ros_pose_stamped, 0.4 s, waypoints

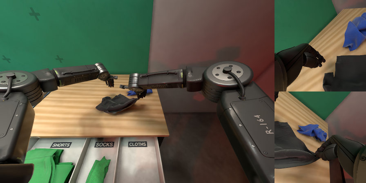R 578 35 270, 0 0 -100, 98 -21 0, 0, tips 11 36 104, 18 39 105, 2 42 107, -10 38 103, -24 40 92. L 673 244 271, 1 0 -100, -100 -9 -1, 0, tips 11 -47 100, 19 -41 105, 4 -34 100, -11 -42 102, -23 -44 91. Base. Head 5 40. Camera 139 9 684, 76 6 -65, 9 -100 0
right_pose: {position: {x: 0.5782, y: 0.0346, z: 0.2704}, orientation: {x: 0.779, y: 0.627, z: -0.002, w: 0.001}}
right_gripper: {position: 0.0000}
right_thumb: {thumb_x: 0.0112, thumb_y: 0.0359, thumb_z: 0.1042}
right_index: {index_x: 0.0180, index_y: 0.0395, index_z: 0.1046}
right_middle: {middle_x: 0.0022, middle_y: 0.0415, middle_z: 0.1067}
right_ring: {ring_x: -0.0103, ring_y: 0.0378, ring_z: 0.1025}
right_little: {little_x: -0.0236, little_y: 0.0396, little_z: 0.0920}
left_pose: {position: {x: 0.6729, y: 0.2440, z: 0.2710}, orientation: {x: -0.739, y: 0.674, z: -0.001, w: 0.003}}
left_gripper: {position: 0.0000}
left_thumb: {thumb_x: 0.0115, thumb_y: -0.0473, thumb_z: 0.0997}
left_index: {index_x: 0.0194, index_y: -0.0410, index_z: 0.1052}
left_middle: {middle_x: 0.0039, middle_y: -0.0340, middle_z: 0.1003}
left_ring: {ring_x: -0.0108, ring_y: -0.0423, ring_z: 0.1025}
left_little: {little_x: -0.0234, little_y: -0.0436, little_z: 0.0913}
base: {forward: 0.0000, left: 0.0000, turn_left: 0.000}
head: {pan: 0.086, tilt: 0.698}

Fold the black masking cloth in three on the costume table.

right_pose: {position: {x: 0.5788, y: 0.0356, z: 0.2724}, orientation: {x: 0.778, y: 0.628, z: -0.001, w: 0.001}}
right_thumb: {thumb_x: 0.0190, thumb_y: 0.0737, thumb_z: 0.0786}
right_index: {index_x: 0.0139, index_y: 0.0176, index_z: 0.0914}
right_middle: {middle_x: 0.0050, middle_y: 0.0271, middle_z: 0.0985}
right_ring: {ring_x: -0.0103, ring_y: 0.0385, ring_z: 0.1025}
right_little: {little_x: -0.0231, little_y: 0.0405, little_z: 0.0920}
left_pose: {position: {x: 0.6729, y: 0.2440, z: 0.2730}, orientation: {x: -0.738, y: 0.675, z: 0.000, w: 0.002}}
left_thumb: {thumb_x: 0.0095, thumb_y: -0.0392, thumb_z: 0.1034}
left_index: {index_x: 0.0204, index_y: -0.0420, index_z: 0.1052}
left_middle: {middle_x: 0.0019, middle_y: -0.0420, middle_z: 0.1033}
left_ring: {ring_x: -0.0108, ring_y: -0.0424, ring_z: 0.1025}
base: {forward: -0.0002, left: 0.0000, turn_left: 0.000}
